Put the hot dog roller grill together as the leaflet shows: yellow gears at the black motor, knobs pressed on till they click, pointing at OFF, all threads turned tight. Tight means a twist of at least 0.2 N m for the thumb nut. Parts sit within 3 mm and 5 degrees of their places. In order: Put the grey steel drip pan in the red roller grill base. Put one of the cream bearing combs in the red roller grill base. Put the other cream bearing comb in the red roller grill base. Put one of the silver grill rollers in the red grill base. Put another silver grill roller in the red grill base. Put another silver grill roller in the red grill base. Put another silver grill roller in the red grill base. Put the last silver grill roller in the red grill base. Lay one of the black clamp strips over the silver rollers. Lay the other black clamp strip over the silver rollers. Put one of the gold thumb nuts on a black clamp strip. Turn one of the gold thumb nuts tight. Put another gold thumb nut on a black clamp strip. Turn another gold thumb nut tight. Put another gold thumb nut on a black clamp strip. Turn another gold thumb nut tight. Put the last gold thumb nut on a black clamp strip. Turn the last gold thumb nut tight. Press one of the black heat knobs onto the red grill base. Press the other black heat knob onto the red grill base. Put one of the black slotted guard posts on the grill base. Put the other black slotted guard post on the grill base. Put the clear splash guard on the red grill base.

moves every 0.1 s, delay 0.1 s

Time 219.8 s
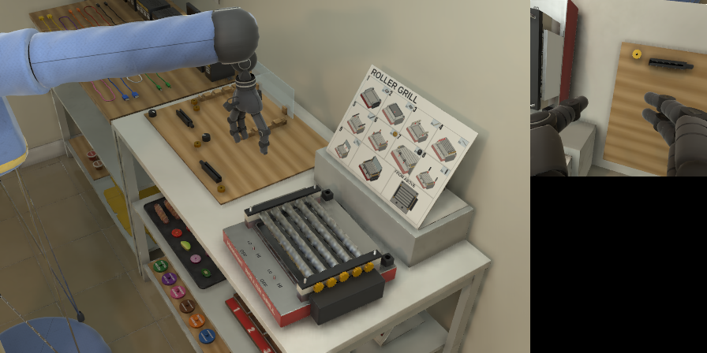C539 R485778640507599487437514576086t500440677i515548678m485549678e477647555

R471508559502494502500t500509500i500488500m500488500e494512551
R471509558503494501500t500509500i500488500m500488500e492511549
R471509558503494501500t500511500i500488500m500488500
R470509557502494502500t500512500i500489500m500488500
R470510558502494502500t500512500i500495500m500495500
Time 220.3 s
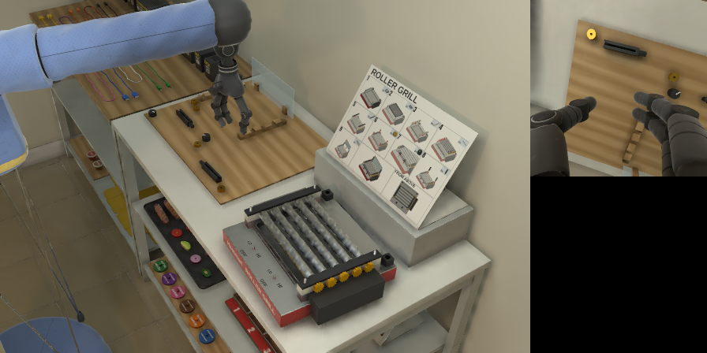C539 R470784672505599490428510569053t500455677i515531678m485531678e472653583

R471511559503494501500t500512500i500496500m500495500e482514551
R471512558503494501500t500512500m500498500e480513550
R472511557502494501500t500502499i500496499m500496499e478516550
R472511557502494501500t500508498i500491498m500491498e475516551
R471513557503494501500t500502500i500499500m500499500e472517549
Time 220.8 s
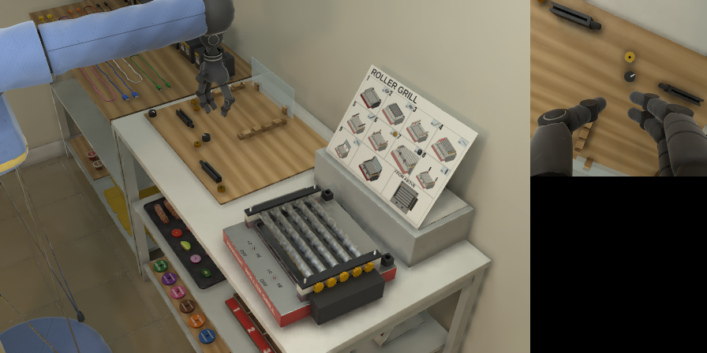C539 R455791704502600493421506561034t500468676i515525677m485524677e459660612

R471512558503494500500t500509498i500496499m500496499e468517550
R471513557503495500500t500500501i500504501m500504501e465519549
R471513557503494500500t500500501
R473513556503494500500m500504501
R473514554503495501500
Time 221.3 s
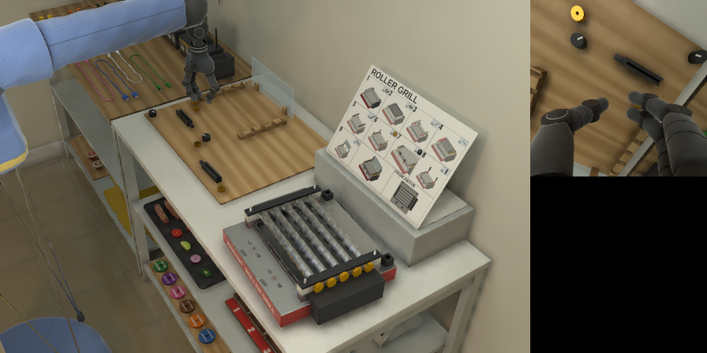C539 R439799736501600497414502552031t500472677i515526678m485525678e439670638

R477511547503495500500
R482508534502496499500
R490504520
R496501507501499500500
R500499500
